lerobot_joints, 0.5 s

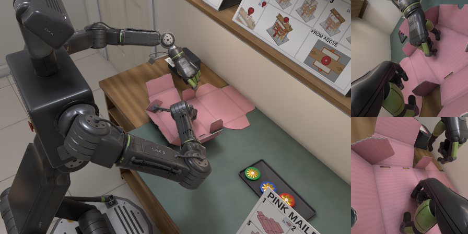R joints 55 27 -84 96 40 -49 32, 465 7 798, 1 2 -100, 70 71 2, 21, tips 17 21 106, 17 73 107, 6 43 74, -10 40 66, -22 39 59. L joints 62 35 -70 69 106 -53 -78, 579 123 871, 27 -13 -95, 1 99 -14, 22, tips 17 -21 106, 17 -73 108, 6 -43 74, -10 -40 66, -21 -39 59. Torso joints 441. Base. Camera -70 -857 1893, 35 60 -72, 86 -51 -1
{"right_j1.pos": 55.4, "right_j2.pos": 27.2, "right_j3.pos": -83.9, "right_j4.pos": 95.9, "right_j5.pos": 39.7, "right_j6.pos": -48.9, "right_j7.pos": 31.9, "right_grip.pos": 22, "right_thumb_x.pos": 16.8, "right_thumb_y.pos": 21.4, "right_thumb_z.pos": 105.9, "right_index_x.pos": 16.6, "right_index_y.pos": 72.5, "right_index_z.pos": 107.5, "right_middle_x.pos": 6.2, "right_middle_y.pos": 43.3, "right_middle_z.pos": 74.3, "right_ring_x.pos": -9.7, "right_ring_y.pos": 40.0, "right_ring_z.pos": 66.0, "right_little_x.pos": -21.6, "right_little_y.pos": 39.5, "right_little_z.pos": 59.4, "left_j1.pos": 62.3, "left_j2.pos": 35.1, "left_j3.pos": -70.0, "left_j4.pos": 69.1, "left_j5.pos": 106.1, "left_j6.pos": -53.2, "left_j7.pos": -78.2, "left_grip.pos": 22, "left_thumb_x.pos": 16.5, "left_thumb_y.pos": -21.4, "left_thumb_z.pos": 106.5, "left_index_x.pos": 16.7, "left_index_y.pos": -72.5, "left_index_z.pos": 107.5, "left_middle_x.pos": 6.4, "left_middle_y.pos": -43.3, "left_middle_z.pos": 74.2, "left_ring_x.pos": -9.6, "left_ring_y.pos": -40.3, "left_ring_z.pos": 65.9, "left_little_x.pos": -21.4, "left_little_y.pos": -39.0, "left_little_z.pos": 59.4, "t1.pos": 441.0, "forward.pos": 0.0, "left.pos": 0.0, "turn_left.pos": 0.0}

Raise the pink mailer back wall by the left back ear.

{"right_j1.pos": 54.7, "right_j2.pos": 26.8, "right_j3.pos": -84.6, "right_j4.pos": 94.3, "right_j5.pos": 39.8, "right_j6.pos": -48.1, "right_j7.pos": 31.3, "right_grip.pos": 29, "right_thumb_x.pos": 16.7, "right_thumb_y.pos": 19.5, "right_thumb_z.pos": 108.0, "right_index_x.pos": 14.6, "right_index_y.pos": 82.2, "right_index_z.pos": 111.6, "right_middle_x.pos": 6.2, "right_middle_y.pos": 43.3, "right_middle_z.pos": 74.4, "right_ring_x.pos": -9.7, "right_ring_y.pos": 40.0, "right_ring_z.pos": 65.5, "right_little_x.pos": -21.1, "right_little_y.pos": 39.4, "right_little_z.pos": 58.8, "left_j1.pos": 59.9, "left_j2.pos": 33.4, "left_j3.pos": -70.4, "left_j4.pos": 65.0, "left_j5.pos": 107.4, "left_j6.pos": -51.2, "left_j7.pos": -83.3, "left_grip.pos": 22, "left_thumb_x.pos": 17.0, "left_thumb_y.pos": -20.8, "left_thumb_z.pos": 106.2, "left_index_x.pos": 16.9, "left_index_y.pos": -72.6, "left_index_z.pos": 107.7, "left_middle_x.pos": 6.4, "left_middle_y.pos": -43.3, "left_middle_z.pos": 74.4, "left_ring_x.pos": -9.7, "left_ring_y.pos": -40.3, "left_ring_z.pos": 66.0, "left_little_x.pos": -20.7, "left_little_y.pos": -39.0, "left_little_z.pos": 58.8, "t1.pos": 440.7, "forward.pos": 0.0, "left.pos": 0.0, "turn_left.pos": 0.0}
